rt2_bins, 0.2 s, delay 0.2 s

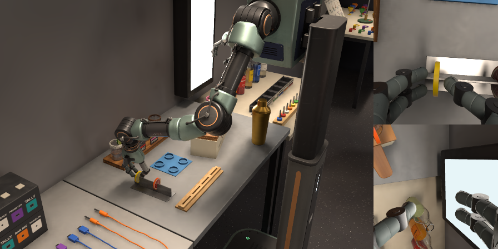R 452 -311 294, 47 0 -88, 88 -1 47, 47, tips 0 -33 146, 12 32 147, -12 32 147. L 409 434 63, 8 -26 -96, -100 -4 -7, 19, tips 0 19 145, 12 -18 147, -12 -18 147. Base. Camera -412 1410 970, 46 -75 -48, -85 -53 0

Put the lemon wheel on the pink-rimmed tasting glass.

0 128 128 128 128 128 128 159 128 128 128 128 128 128 128 128 128 128 128 128 128 128 128 240 128 126 128 128 130 129 128 130 128 128 128 128
